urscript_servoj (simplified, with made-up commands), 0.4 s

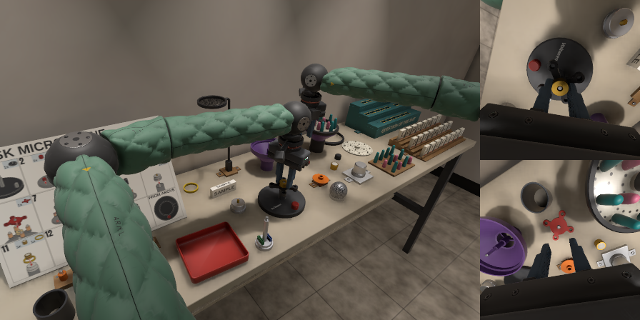R joints 107 40 -104 84 -77 88 -141, 897 -255 123, 0 0 -100, 6 -100 0, 33. L joints 98 21 -93 102 97 -89 -158, 708 -87 80, 0 1 -100, 86 51 0, 27. Torso joints 463. Camera 104 273 587, 80 -28 -54, -31 -95 4
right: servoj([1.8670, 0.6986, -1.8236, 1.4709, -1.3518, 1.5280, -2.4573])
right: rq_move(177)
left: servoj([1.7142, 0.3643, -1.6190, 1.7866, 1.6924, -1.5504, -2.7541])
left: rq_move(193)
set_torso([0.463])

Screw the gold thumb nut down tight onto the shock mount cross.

left: servoj([1.7025, 0.3660, -1.6063, 1.7856, 1.6881, -1.5559, -2.9181])
left: rq_move(255)
